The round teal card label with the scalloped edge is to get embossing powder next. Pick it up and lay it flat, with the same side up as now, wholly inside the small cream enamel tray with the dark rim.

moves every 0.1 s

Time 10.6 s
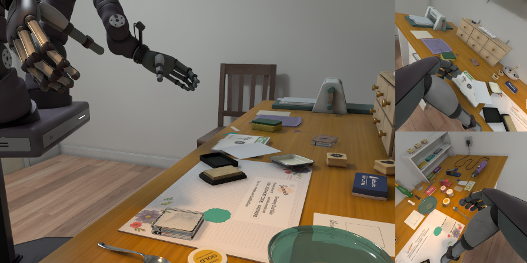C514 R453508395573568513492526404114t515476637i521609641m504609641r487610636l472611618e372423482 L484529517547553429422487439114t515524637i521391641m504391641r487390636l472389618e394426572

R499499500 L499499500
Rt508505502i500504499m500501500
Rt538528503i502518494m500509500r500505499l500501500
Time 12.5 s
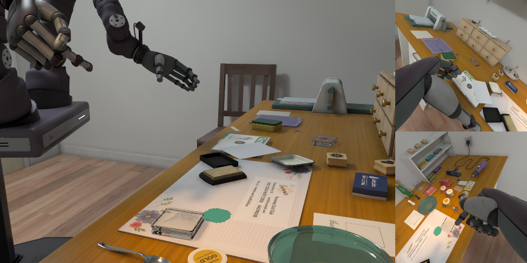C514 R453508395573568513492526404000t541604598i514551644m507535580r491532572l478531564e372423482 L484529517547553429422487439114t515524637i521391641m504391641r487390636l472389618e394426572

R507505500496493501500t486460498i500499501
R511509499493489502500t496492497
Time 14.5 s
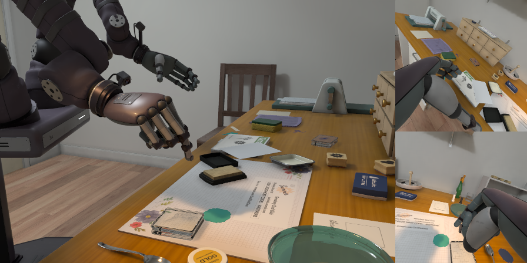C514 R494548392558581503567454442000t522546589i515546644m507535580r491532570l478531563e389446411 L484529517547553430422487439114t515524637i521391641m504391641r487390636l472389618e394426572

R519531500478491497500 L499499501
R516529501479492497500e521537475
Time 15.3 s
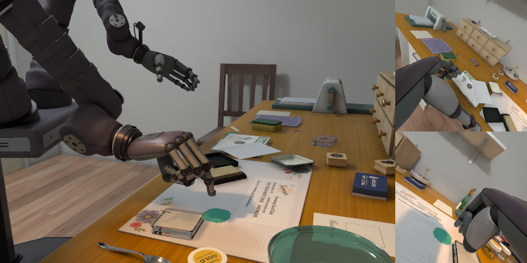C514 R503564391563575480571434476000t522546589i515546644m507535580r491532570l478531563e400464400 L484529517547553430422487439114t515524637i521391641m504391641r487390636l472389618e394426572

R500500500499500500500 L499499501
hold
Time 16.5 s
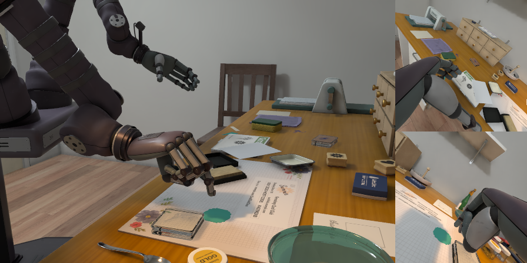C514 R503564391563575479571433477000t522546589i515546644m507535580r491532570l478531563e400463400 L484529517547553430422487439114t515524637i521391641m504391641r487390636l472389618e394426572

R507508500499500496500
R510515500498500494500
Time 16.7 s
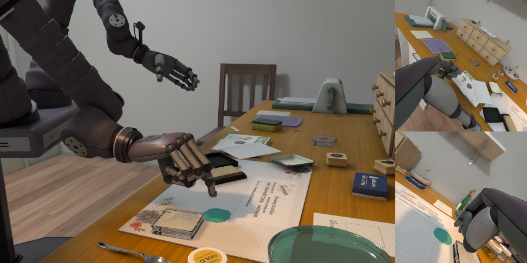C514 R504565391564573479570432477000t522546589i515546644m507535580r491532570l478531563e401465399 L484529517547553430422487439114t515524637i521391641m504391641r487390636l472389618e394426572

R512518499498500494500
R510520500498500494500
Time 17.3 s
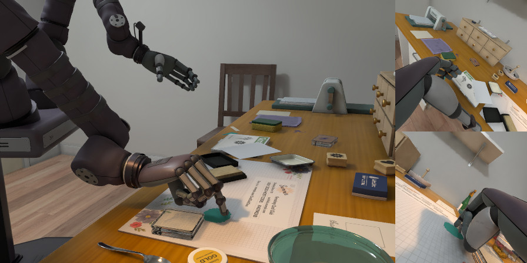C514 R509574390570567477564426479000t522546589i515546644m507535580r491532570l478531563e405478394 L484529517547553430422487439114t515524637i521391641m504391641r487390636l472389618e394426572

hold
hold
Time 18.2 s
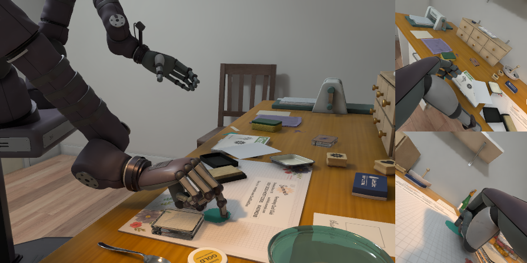C514 R509575390570567477564426479000t522546589i515547643m507535580r491532570l478531563e406479394 L484529517547553430422487439114t515524637i521391641m504391641r487390636l472389618e394426572

Ri501496497
Ri501495497
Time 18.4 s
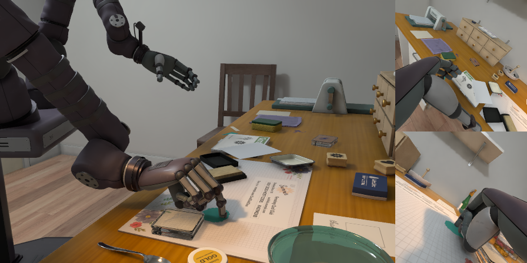C514 R509575390571567477564426479000t522546589i516544641m507535580r491532570l478531563e406479394 L484529517547553430422487439114t515524637i521391641m504391641r487390636l472389618e394426572

Ri501496497
Ri501496498
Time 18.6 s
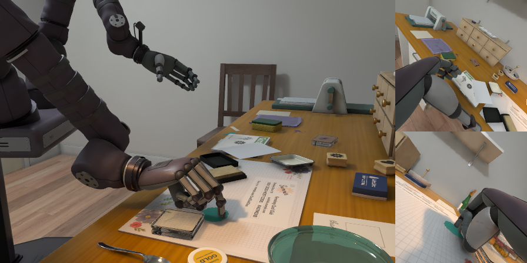C514 R509575390571567477564426479000t522546589i516543639m507535580r491532570l478531563e406479394 L484529517547553430422487439114t515524637i521391641m504391641r487390636l472389618e394426572

Ri501496498
Ri501496498
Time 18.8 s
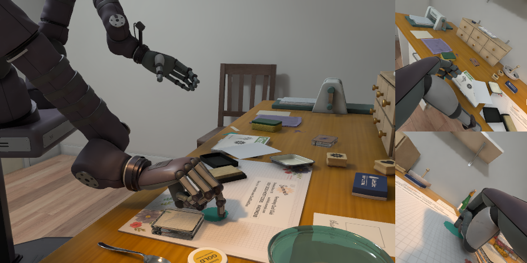C514 R509575390571567477564426479000t522546589i516542639m507535580r491532570l478531563e406479394 L484529517547553430422487439114t515524637i521391641m504391641r487390636l472389618e394426572

Ri500496498
Ri500495498
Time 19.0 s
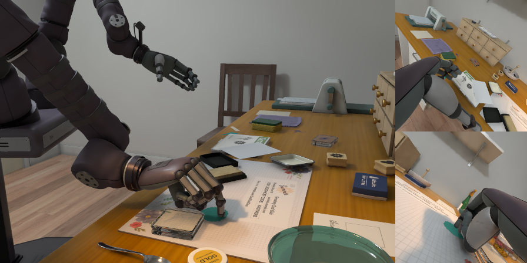C514 R509575390571567477564426479000t522546589i516542639m507535580r491532570l478531563e406479394 L484529517547553430422487439114t515524637i521391641m504391641r487390636l472389618e394426572

hold
hold
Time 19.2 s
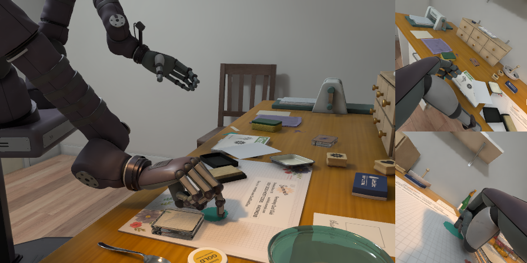C514 R509575390571567477564426479000t522546589i516541639m507535580r491532570l478531563e406479394 L484529517547553430422487439114t515524637i521391641m504391641r487390636l472389618e394426572

Ri501496499
hold
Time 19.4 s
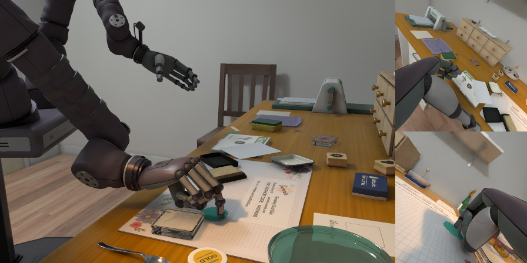C514 R509575390571567477564426479000t522546589i516541639m507535580r491532570l478531563e406479394 L484529517547553430422487439114t515524637i521391641m504391641r487390636l472389618e394426572

Ri500497500
Ri500498500
R498501502500499500500i499499501
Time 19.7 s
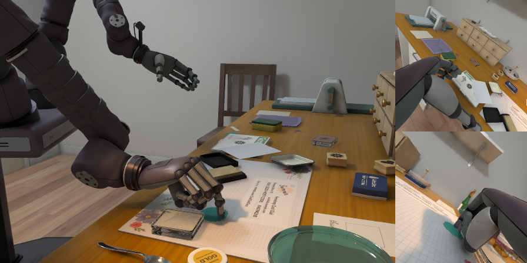C514 R509574390571567477564426479000t522546589i516541640m507535580r491532570l478531563e406479394 L484529517547553430422487439114t515524637i521391641m504391641r487390636l472389618e394426572

R497501505500497500500i500499501
R493501509500494500500i500499500
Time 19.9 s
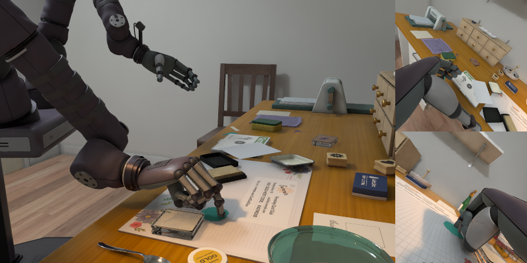C514 R508575391571567479564426480000t522546589i515543642m507535580r491532570l478531563e405479394 L484529517547553430422487439114t515524637i521391641m504391641r487390636l472389618e394426572

R488500514500491500500i499500500e490498496
R481500518500489500500i500498499e486496495
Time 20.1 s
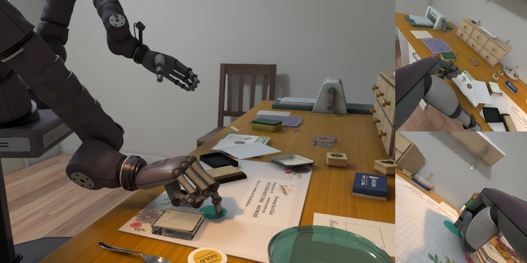C514 R507575393572567482565426484000t522546589i515544642m507535580r491532570l478531563e404479394 L484529517547553430422487439114t515524637i521391641m504391641r487390636l472389618e394426572

R475500521500488500500e483496494
R471500522500488500500i500497498
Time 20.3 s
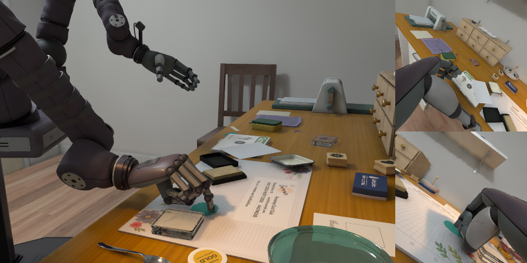C514 R503575397573567487566426488000t522546589i515544642m507535580r491532570l478531563e402478393 L484529517547553429422487439114t515524637i521391641m504391641r487390636l472389618e394426572

R467500521500488500500
R465500520500487500500i500498499
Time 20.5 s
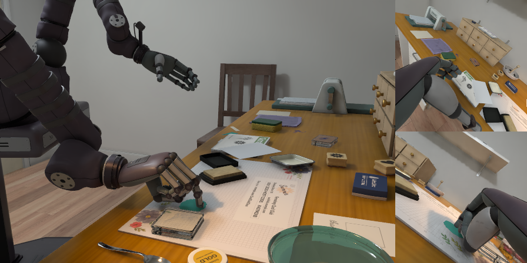C514 R497575401574567492566426493000t522546589i515543641m507535580r491532570l478531563e399476392 L484529517547553429422487439114t515524637i521391641m504391641r487390636l472389618e394426572

R464500519500487500500i500498499
R463500518500487500500i500498498
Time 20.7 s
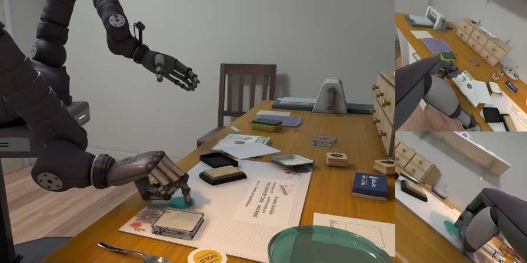C514 R492575404574567497567426498000t522546589i515543641m507535580r491532570l478531563e395475391 L484529517547553429422487439114t515524637i521391641m504391641r487390636l472389618e394426572

R463500517500487500500
R462500516500487500500
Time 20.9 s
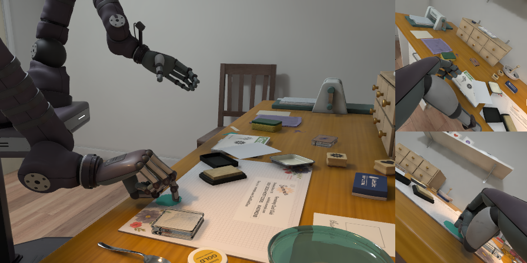C514 R487575406574567501567426502000t522546589i516543640m507535580r491532570l478531563e392474391 L484529517547553429422487439114t515524637i521391641m504391641r487390636l472389618e394426572

R463500515501487500500i500498499
R464501514501487500500i500498499
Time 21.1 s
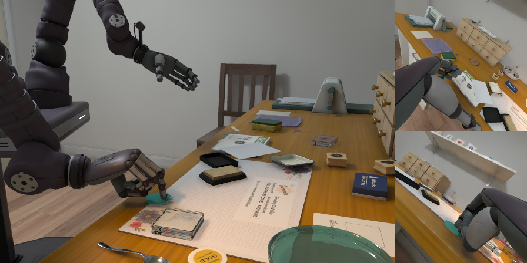C514 R480575409574567508566426507000t522546589i516543640m507535580r491532570l478531563e389472391 L484529517547553429422487439114t515524637i521391641m504391641r487390636l472389618e394426572

R467502513501487500500i500497499
R470502510500488500500
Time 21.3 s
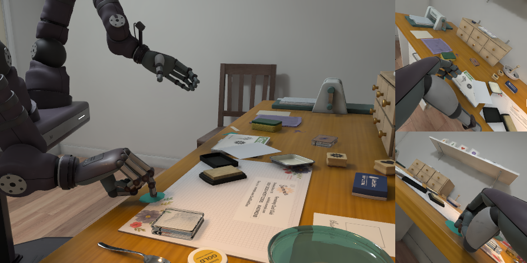C514 R474575412573567514566425512000t522546589i516543640m507535580r491532570l478531563e386472390 L484529517547553429422487439114t515524637i521391641m504391641r487390636l472389618e394426572

R475502509500488501500i500497499
R481501507500489501500i500497499
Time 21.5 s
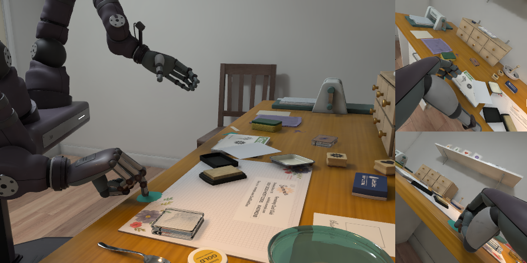C514 R471575413573567517565426515000t522546589i516543640m507535580r491532570l478531563e384471390 L484529517547553429422487439114t515524637i521391641m504391641r487390636l472389618e394426572

R486501505500491501500
R491501503500494500500
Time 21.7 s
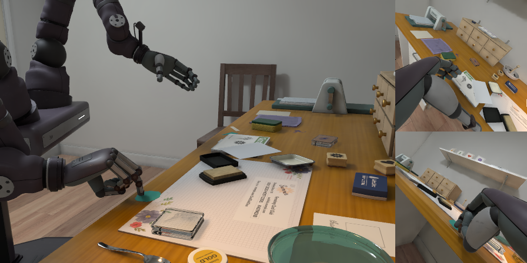C514 R468575414571567522564426520000t522546589i515543641m507535580r491532570l478531563e383471390 L484529517547553430422487439114t515524637i521391641m504391641r487390636l472389618e394426572

hold
Ri500496499
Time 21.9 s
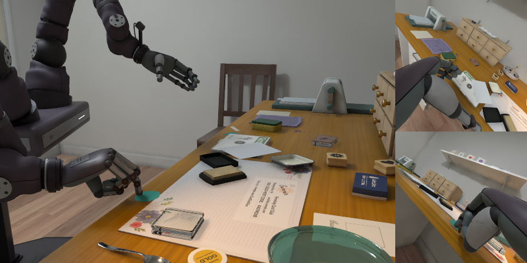C514 R468575414571567523564426521000t522546589i515543641m507535580r491532570l478531563e383471390 L484529517547553430422487439114t515524637i521391641m504391641r487390636l472389618e394426572

hold
R499500501
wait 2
R499498501500500500500
R500495500500500499500i501495498
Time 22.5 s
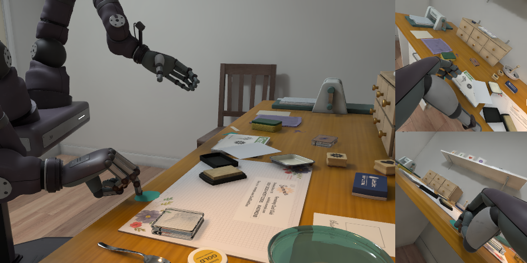C514 R467575414571567523564426521000t522546589i515543641m507535580r491532570l478531563e382471390 L484529517547553430422487439114t515524637i521391641m504391641r487390636l472389618e394426572

R503493499501500498500
R506492499501500497500
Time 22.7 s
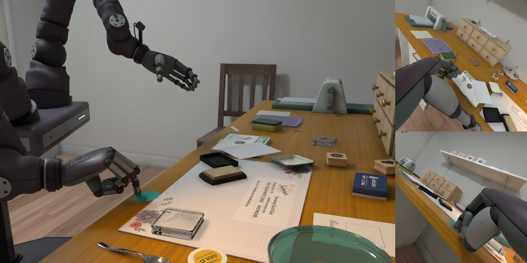C514 R468574414571566523563425521000t522546589i516539640m507535580r491532570l478531563e382471390 L484529517547553430422487439114t515524637i521391641m504391641r487390636l472389618e394426572

R511493498501500496500i500502501
R514496497501500496500i499504503e501509496
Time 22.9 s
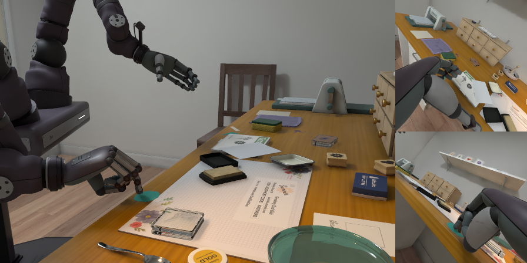C514 R469573414572565524562424520000t522546589i516539640m507535580r491532570l478531563e383471390 L484529517547553430422487439114t515524637i521391641m504391641r487390636l472389618e394426572

R514499496i499505503
R511502497501500497500i499504502
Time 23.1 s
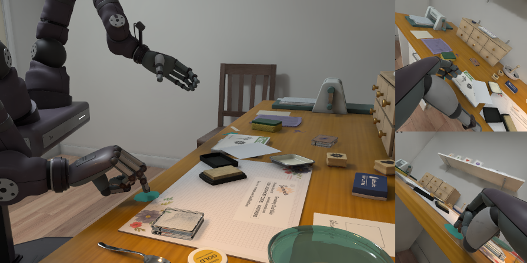C514 R472573413574563524560422519000t522546589i515543642m507535580r491532570l478531563e383473389 L484529517547554430422487439114t515524637i521391641m504391641r487390636l472389618e394427572

R506504499i500501500
R502505500i500501500
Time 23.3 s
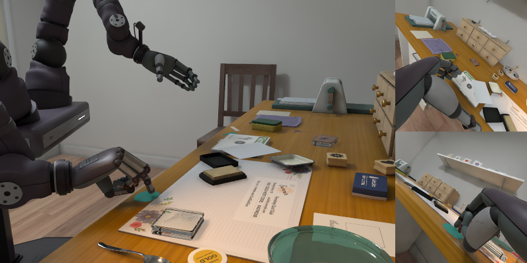C514 R474574413575562525559421519000t522546589i515544643m507535580r491532570l478531563e383475388 L484529517547553430422487439114t515524637i521391641m504391641r487390636l472389618e394427572

R500505500
R499503500
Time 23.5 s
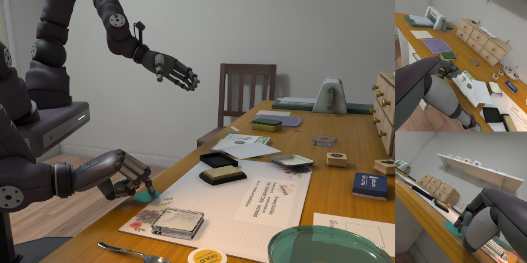C514 R474575413575562525559421519000t522546589i515544643m507535580r491532570l478531563e384476388 L484529517547553430422487439114t515524637i521391641m504391641r487390636l472389618e394427572

R498502501
R495501502
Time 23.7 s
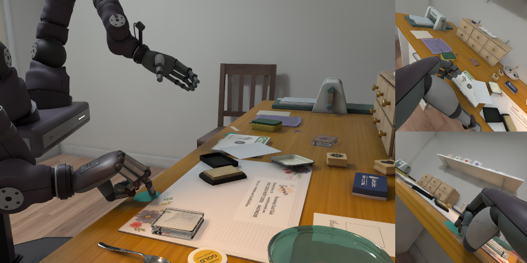C514 R474575412575561525558421519000t522546589i515545643m507535580r491532570l478531563e384477388 L484529517547553430422487439114t515524637i521391641m504391641r487390636l472389618e394427572

R492501504
R490501505i500498499
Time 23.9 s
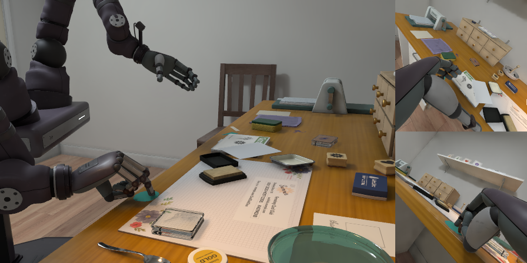C514 R473576413575562525559421519000t522546589i515546643m507535580r491532570l478531563e383477387 L484529517547553430422487439114t515524637i521391641m504391641r487390636l472389618e394427572

R489500506
R488500506
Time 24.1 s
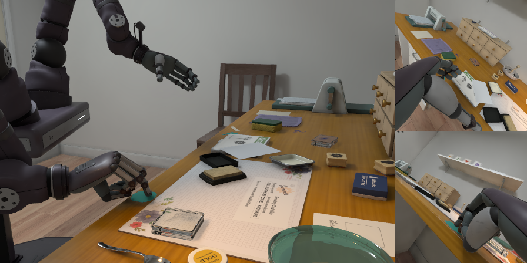C514 R471576414575562525559421519000t522546589i515545643m507535580r491532570l478531563e383476387 L484529517547553430422487439114t515524637i521391641m504391641r487390636l472389618e394427572

R489500505
R491500503i501498499
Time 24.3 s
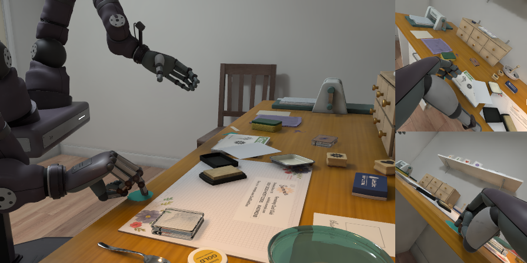C514 R470576414575562525559421519000t522546589i515545643m507535580r491532570l478531563e382476387 L484529517547553430422487439114t515524637i521391641m504391641r487390636l472389618e394427572

hold
R497499502i501497498
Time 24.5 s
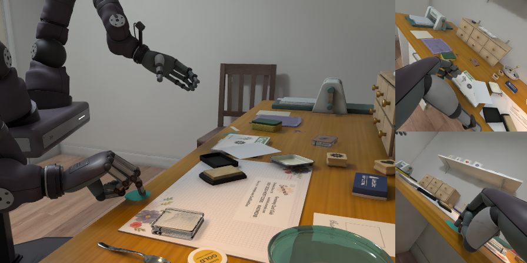C514 R468576415575562525559421519000t522546589i516545642m507535580r491532570l478531563e382476387 L484529517547553430422487439114t515524637i521391641m504391641r487390636l472389618e394427572

hold
Ri500497498
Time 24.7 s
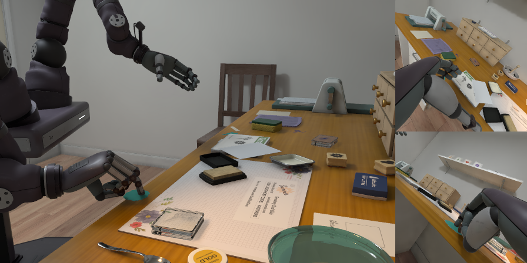C514 R468576415575562525559421519000t522546589i516544641m507535580r491532570l478531563e382476387 L484529517547553430422487439114t515524637i521391641m504391641r487390636l472389618e394427572

Ri500497498
hold
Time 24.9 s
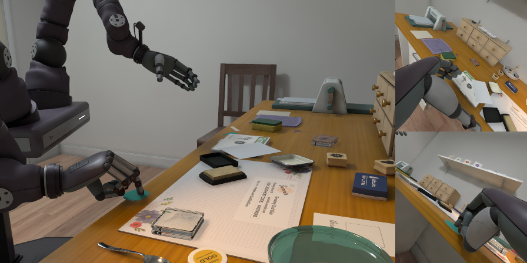C514 R468576415575562525559421519000t522546589i515544641m507535580r491532570l478531563e382476387 L484529517547553430422487439114t515524637i521391641m504391641r487390636l472389618e394427572

R500499500i500497499
R501499500i500497499
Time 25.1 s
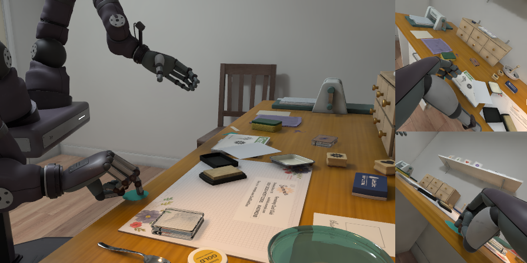C514 R468576415575562525559421519000t522546589i515543640m507535580r491532570l478531563e382476387 L484529517547553430422487439114t515524637i521391641m504391641r487390636l472389618e394427572

R502499499
R503499499
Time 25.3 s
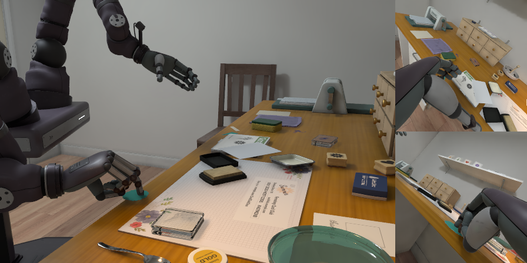C514 R468576415575562525559421519000t522546589i516543640m507535580r491532570l478531563e382476387 L484529517547553430422487439114t515524637i521391641m504391641r487390636l472389618e394427572

hold
R502498500i500498500
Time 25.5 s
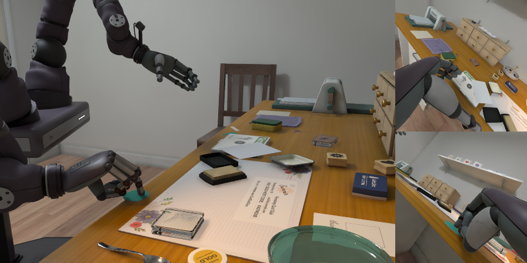C514 R469576414575562525559421519000t522546589i516542640m507535580r491532570l478531563e382476387 L484529517547553430422487439114t515524637i521391641m504391641r487390636l472389618e394427572

R501495501
R500492501
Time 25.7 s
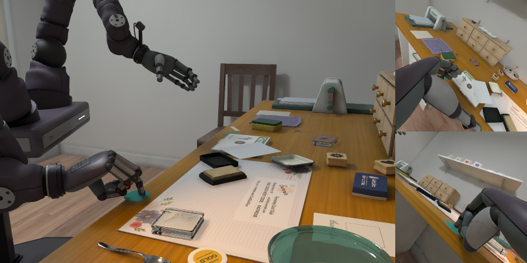C514 R469575414575562525559421519000t522546589i516542641m507535580r491532570l478531563e382476388 L484529517547553430422487439114t515524637i521391641m504391641r487390636l472389618e394427572

R498490501
R495490502i500502501
